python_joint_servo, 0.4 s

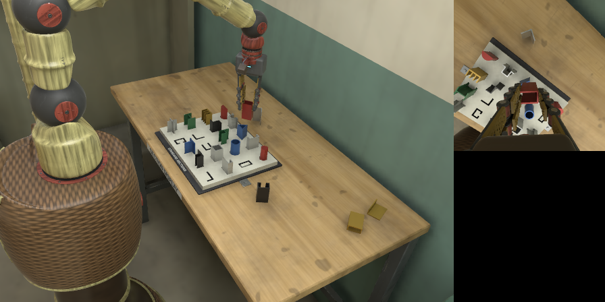R joints -13 3 60 61 0 55 -35, 618 134 159, 2 0 -100, 74 -67 1, 33. Torso joints 270. Base. Camera 70 -939 876, 32 72 -61, 93 -37 4
arm.servo_j([-0.226, 0.046, 1.056, 1.069, -0.008, 0.951, -0.608])
arm.gripper.move(0.033)
torso.move(0.270)
base.move(0.000, 0.000, 0.000)

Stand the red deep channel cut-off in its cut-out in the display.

arm.servo_j([-0.249, -0.244, 1.169, 1.368, -0.008, 0.839, -0.076])
arm.gripper.move(0.024)
